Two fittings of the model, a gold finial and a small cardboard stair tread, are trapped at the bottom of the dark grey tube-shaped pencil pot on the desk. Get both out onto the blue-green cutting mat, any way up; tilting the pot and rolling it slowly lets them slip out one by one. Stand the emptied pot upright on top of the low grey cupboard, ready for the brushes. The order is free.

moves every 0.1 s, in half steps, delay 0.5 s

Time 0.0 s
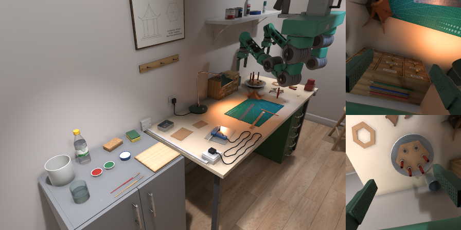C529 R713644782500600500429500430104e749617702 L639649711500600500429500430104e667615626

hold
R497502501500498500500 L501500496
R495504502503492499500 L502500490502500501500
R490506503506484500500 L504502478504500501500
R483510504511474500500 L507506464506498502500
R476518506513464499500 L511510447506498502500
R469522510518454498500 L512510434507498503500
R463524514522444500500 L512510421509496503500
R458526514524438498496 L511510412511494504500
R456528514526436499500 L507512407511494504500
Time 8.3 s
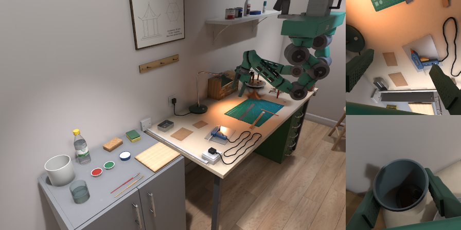C529 R657678799461556573588500547067e748648685 L602656604475597506521511403104e694647582

R510504388523466485500
R511514385523464485500
R509514384523464485500
R507514383523464483500
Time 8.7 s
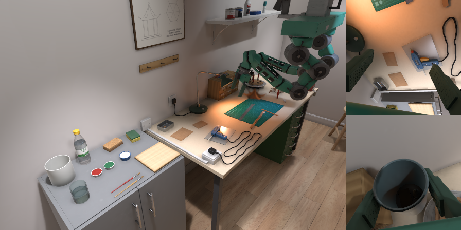C529 R661667784456553573582492556067e756648676 L602656604475597506521511403104e694647582

R508514381523464483500
R508514381523464483500
R511516380523462483500
R511516380523462483500
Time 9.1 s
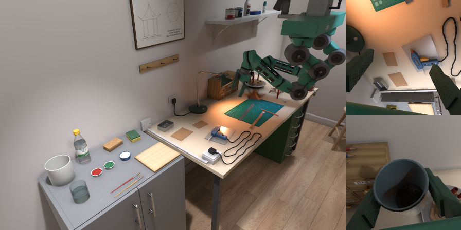C529 R663668761445547569566475571067e771648663 L602656604475597506521511403104e694647582

R509516378523462485500
R509516378523464485500
R509518378523462483500
R510520382523462483500
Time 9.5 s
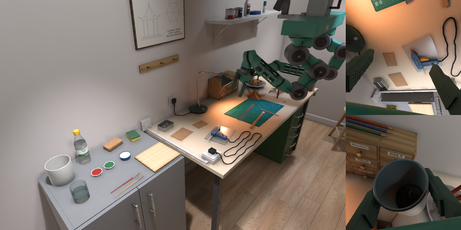C529 R665670737434544561544456578067e788644655 L602656604475597506521511403104e694647582

R510524388525464484500
R510532399529464485500
R508540409533462485500
R506552421535462485500
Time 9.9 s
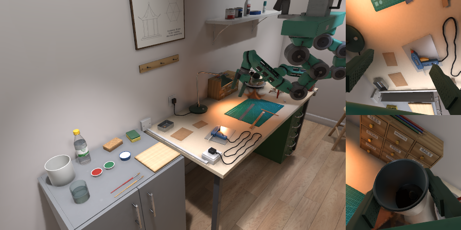C529 R667673713425543550518440578067e805645656 L602656604475597506521511403104e694647582

R504558431537462486500
R504560444540464489500
R505560457540466489500
R504556467540468489500
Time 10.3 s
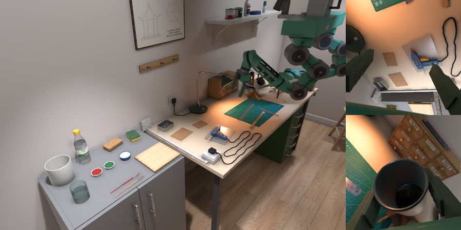C529 R669678692419543539492425566067e815643667 L602656604475597506521511403104e694647582

R502550473540472489500
R501542481538476491500
R502534488536478490500
R501528496533482491500
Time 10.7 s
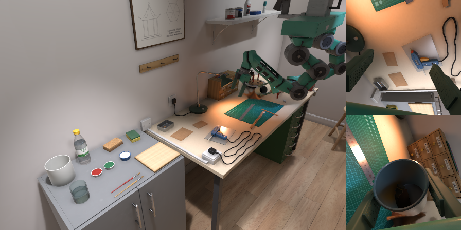C529 R670690679414541529471413539067e816643677 L602656604475597506521511403104e694647582

R501524498533484491500
R500520500531486492500
R500516500531486492500
R500512500528488493500
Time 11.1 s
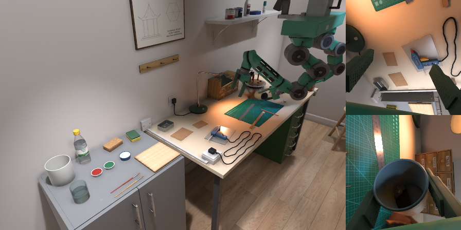C529 R671700674412540523460409508067e814644680 L602656604475597506521511403104e694647582

R500510500526490495500
R500508500522490493500
R500506500522490493500
R500504500519490494500
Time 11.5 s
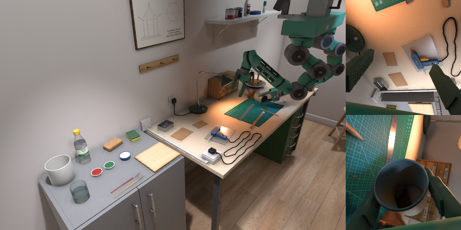C529 R671705673411541523455412482067e813645679 L602656604475597506521511403104e694647582

R500504500521490495500
R500504500518492496500
R501504498518492496500
R499502497518492496500
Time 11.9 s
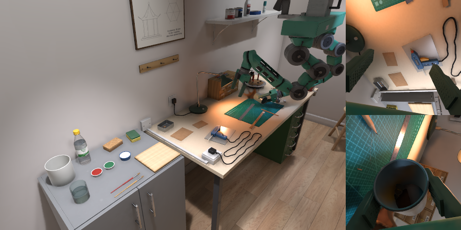C529 R671707673412541523453419464067e812646679 L602656604475597506521511403104e694647582

R499502497518492496500
R497502497517492496500
R500502496517492496500
R498502495518492496500
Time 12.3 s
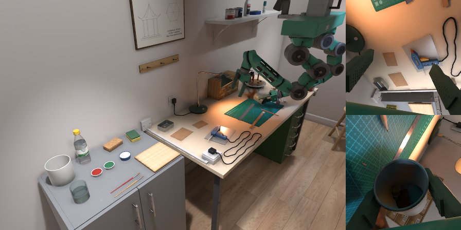C529 R671708673412541523454427450067e812645679 L602656604475597506521511403104e694647582

R497502497518492496500
R494498498518492498500
R495494496518492498500
R493492495520492499500
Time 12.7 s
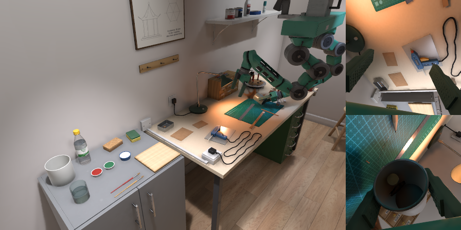C529 R671708673411541523455435439067e811646680 L602656604475597506521511403104e694647582

R489488496519492501500
R487486495521494501500
R487484495520494503500
R487484495522492504500
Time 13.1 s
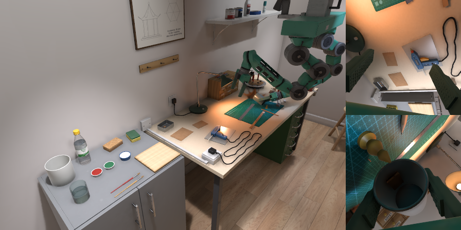C529 R670709672411540523457445428067e810646680 L602656604475597506521511403104e694647582

R488484498522492504500
R488482498523492502500
R488480498523494502500
R488482498523494502500
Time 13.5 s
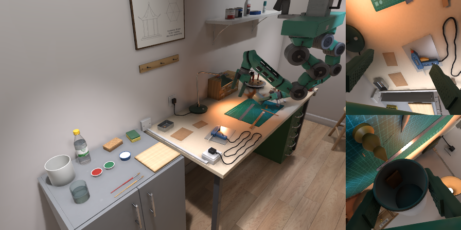C529 R668706671410536524461456419067e809646681 L602656604475597506521511403104e694647582

R489484496520494503500
R493486497516496502500
R494488498512496502500
R496492499508498501500
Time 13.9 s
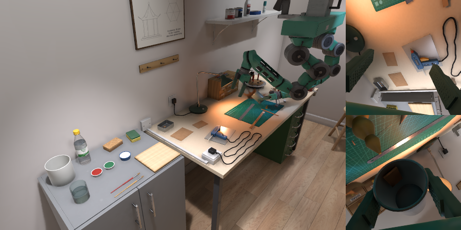C529 R665703670408531524467468411067e807647681 L602656604475597506521511403104e694647582

R497496501506498502500
hold
hold
hold
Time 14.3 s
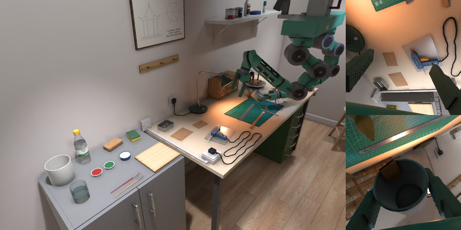C529 R663700670407526524470480407067e806648681 L602656604475597506521511403104e694647582

hold
hold
R500494500496502499500
R500486500492502499500
